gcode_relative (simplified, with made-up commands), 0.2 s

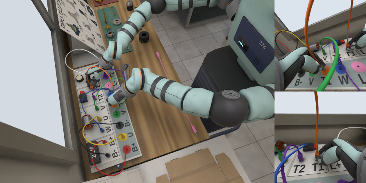R 752 -139 48, 30 62 -72, 90 -43 0, 0, tips 12 33 104, 13 51 106, 5 37 52. L 678 -35 72, 16 -34 -93, -91 -43 0, 0, tips 10 -34 103, 16 -39 103, 5 -37 54. Base. Camera 649 290 746, -11 -44 -89, -95 30 -3

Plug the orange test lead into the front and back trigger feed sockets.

T1 G91 G1 X0.0 Y0.0 Z0.0 A0.0 B0.0 C0.0 S0.5
T2 G91 G1 X-0.3 Y0.1 Z-3.3
T2 M100 (thumb) 0.9 -3.1 -2.0
T2 M100 (index) 0.0 2.0 -1.0
T2 M100 (middle) 0.0 -1.0 -1.7
